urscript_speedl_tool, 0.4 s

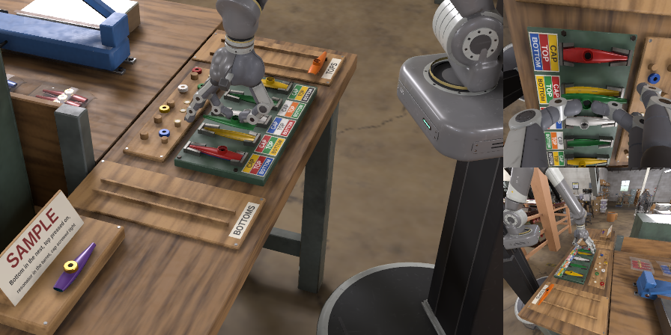R -28 923 1405, -5 100 2, -94 -5 35, 14, tips 0 -20 158, 30 95 176, 0 16 160, -30 97 176. Base. Camera 976, 0 60 80, 100 -1 0

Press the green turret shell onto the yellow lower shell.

speedl(in_tool([0.000, -0.003, 0.045, 0.00, 0.00, 0.00]), a=5)
rq_move(255)
set_thumb([0.000, 0.000, 0.000])
set_index([0.000, 0.000, 0.000])
set_middle([0.000, 0.000, 0.000])
set_ring([0.000, 0.000, 0.000])
set_base([0.000, 0.000, 0.000])
